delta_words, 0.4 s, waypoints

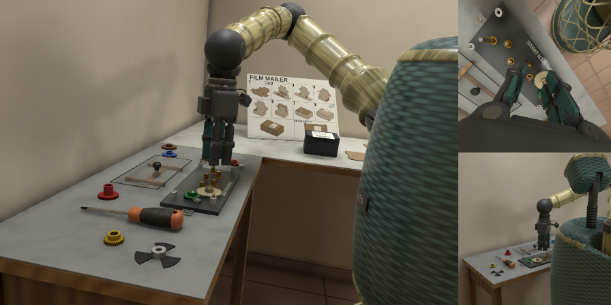R -11 200 748, 0 100 0, 38 0 -92, 38. Base. Camera 293, 2 25 97, 100 -9 0

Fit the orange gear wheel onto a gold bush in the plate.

R right 33 up 2 away 153 cw 1 B500500500
